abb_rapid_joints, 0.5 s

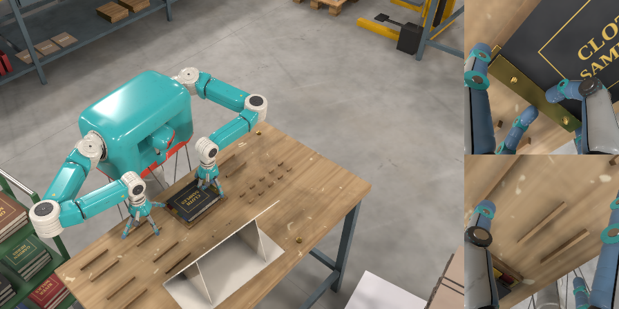R joints 67 80 -61 142 92 -86 -100, 299 -274 93, 2 0 -100, -100 4 -2, 126, tips 0 -73 123, 95 0 110, 0 72 124, -96 0 109. L joints 80 31 -74 113 -96 88 3, 337 39 44, -3 -3 -100, -8 -100 3, 17, tips 0 16 111, 76 0 122, 0 -15 110, -76 0 122. Torso joints 430. Base. Camera 1271 -843 1494, -47 53 -71, 77 64 -4
T_ROB_R: MoveAbsJ [67.3,80.0,-61.0,142.3,91.7,-86.1,-99.9], vmax, fine, tool0;
T_ROB_R: g_MoveTo 126.1;
T_ROB_R: Set_thumb [0.0,-72.5,123.4];
T_ROB_R: Set_index [95.2,0.0,109.6];
T_ROB_R: Set_middle [0.0,72.3,123.6];
T_ROB_R: Set_ring [-96.0,0.0,108.6];
T_ROB_L: MoveAbsJ [80.1,30.7,-74.0,113.2,-96.3,87.7,3.0], vmax, fine, tool0;
T_ROB_L: g_MoveTo 17.0;
T_ROB_L: Set_thumb [0.0,15.5,111.2];
T_ROB_L: Set_index [76.5,0.0,121.6];
T_ROB_L: Set_middle [0.0,-14.9,110.2];
T_ROB_L: Set_ring [-75.7,0.0,121.5];
Set_torso [430.4];
Set_base [0.0,0.0,0.0];

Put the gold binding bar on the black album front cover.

T_ROB_R: Set_thumb [0.0,-72.3,123.4];
T_ROB_R: Set_index [96.4,0.0,108.1];
T_ROB_R: Set_middle [0.0,71.6,123.7];
T_ROB_R: Set_ring [-95.4,0.0,109.2];
T_ROB_L: MoveAbsJ [79.8,30.5,-74.3,113.0,-96.7,87.4,3.0], vmax, fine, tool0;
T_ROB_L: g_MoveTo 19.2;
T_ROB_L: Set_thumb [0.0,17.4,111.0];
T_ROB_L: Set_index [76.1,0.0,121.8];
T_ROB_L: Set_middle [0.0,-16.5,110.2];
